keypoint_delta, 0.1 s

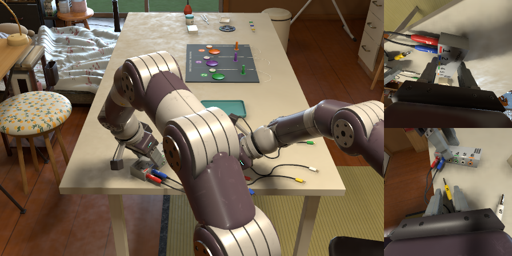R 42 705 866, -81 58 9, 10 0 99, 30. L -111 703 910, 28 87 40, -82 1 57, 50. Camera 1500, 0 56 83, 100 0 0

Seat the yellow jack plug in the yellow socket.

R494514500500499502500499501 L501502500507500494490501506
